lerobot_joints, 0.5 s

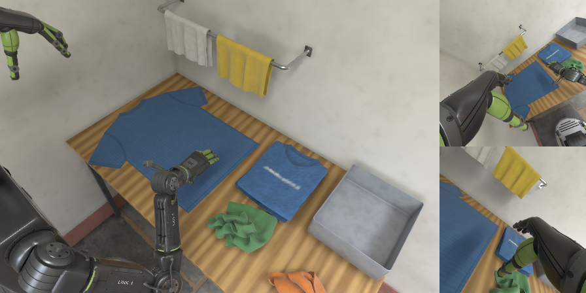R joints 39 32 -20 118 24 -81 28, 563 -210 1053, 41 5 -91, 91 8 41, 96, tips 15 -12 123, 21 106 124, 4 106 125, -13 107 122, -28 104 102. L joints 169 -7 -107 30 131 -115 40, 296 -10 1536, 0 0 -100, -100 0 0, 96, tips 15 12 123, 21 -106 124, 4 -106 125, -13 -107 122, -28 -104 102. Torso joints 433. Base. Camera 137 -687 1924, 48 43 -76, 67 -74 0
{"right_j1.pos": 38.5, "right_j2.pos": 32.4, "right_j3.pos": -19.7, "right_j4.pos": 118.0, "right_j5.pos": 24.4, "right_j6.pos": -81.5, "right_j7.pos": 27.7, "right_grip.pos": 100, "right_thumb_x.pos": 15.0, "right_thumb_y.pos": -12.1, "right_thumb_z.pos": 123.1, "right_index_x.pos": 21.1, "right_index_y.pos": 105.7, "right_index_z.pos": 124.2, "right_middle_x.pos": 4.0, "right_middle_y.pos": 106.4, "right_middle_z.pos": 125.3, "right_ring_x.pos": -12.5, "right_ring_y.pos": 106.8, "right_ring_z.pos": 121.6, "right_little_x.pos": -28.1, "right_little_y.pos": 104.4, "right_little_z.pos": 102.2, "left_j1.pos": 169.1, "left_j2.pos": -7.1, "left_j3.pos": -107.3, "left_j4.pos": 29.8, "left_j5.pos": 130.8, "left_j6.pos": -115.3, "left_j7.pos": 39.8, "left_grip.pos": 100, "left_thumb_x.pos": 15.0, "left_thumb_y.pos": 12.0, "left_thumb_z.pos": 123.1, "left_index_x.pos": 21.1, "left_index_y.pos": -105.7, "left_index_z.pos": 124.2, "left_middle_x.pos": 3.9, "left_middle_y.pos": -106.2, "left_middle_z.pos": 125.3, "left_ring_x.pos": -12.6, "left_ring_y.pos": -106.9, "left_ring_z.pos": 121.5, "left_little_x.pos": -28.1, "left_little_y.pos": -104.4, "left_little_z.pos": 102.2, "t1.pos": 433.0, "forward.pos": 0.0, "left.pos": 0.0, "turn_left.pos": 0.0}

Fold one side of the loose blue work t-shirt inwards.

{"right_j1.pos": 38.1, "right_j2.pos": 27.2, "right_j3.pos": -30.0, "right_j4.pos": 109.8, "right_j5.pos": 23.0, "right_j6.pos": -91.4, "right_j7.pos": 34.9, "right_grip.pos": 100, "right_thumb_x.pos": 14.9, "right_thumb_y.pos": -12.0, "right_thumb_z.pos": 123.1, "right_index_x.pos": 21.1, "right_index_y.pos": 105.6, "right_index_z.pos": 124.3, "right_middle_x.pos": 3.9, "right_middle_y.pos": 106.3, "right_middle_z.pos": 125.3, "right_ring_x.pos": -12.6, "right_ring_y.pos": 106.7, "right_ring_z.pos": 121.6, "right_little_x.pos": -28.2, "right_little_y.pos": 104.3, "right_little_z.pos": 102.2, "left_j1.pos": 169.0, "left_j2.pos": -7.4, "left_j3.pos": -107.3, "left_j4.pos": 29.4, "left_j5.pos": 130.7, "left_j6.pos": -115.5, "left_j7.pos": 39.6, "left_grip.pos": 100, "left_thumb_x.pos": 15.0, "left_thumb_y.pos": 12.0, "left_thumb_z.pos": 123.1, "left_index_x.pos": 21.1, "left_index_y.pos": -105.6, "left_index_z.pos": 124.2, "left_middle_x.pos": 3.9, "left_middle_y.pos": -106.2, "left_middle_z.pos": 125.3, "left_ring_x.pos": -12.6, "left_ring_y.pos": -106.9, "left_ring_z.pos": 121.5, "left_little_x.pos": -28.1, "left_little_y.pos": -104.4, "left_little_z.pos": 102.2, "t1.pos": 432.6, "forward.pos": -0.1, "left.pos": 0.0, "turn_left.pos": 0.0}
